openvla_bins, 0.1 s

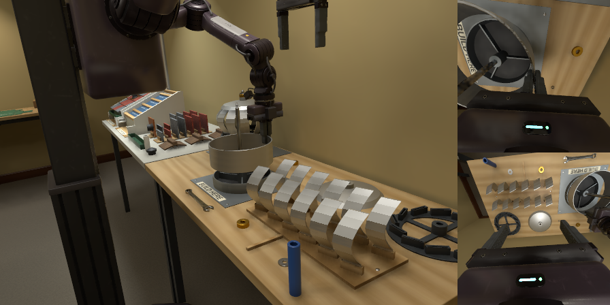R 158 -240 738, 8 95 29, -46 -22 86, 110. L 126 -43 1126, 8 95 29, 88 -21 42, 4. Base. Camera 1183, -8 -95 -29

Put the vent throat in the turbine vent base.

128 128 128 128 128 128 255 128 131 129 128 128 128 0 128 128 128
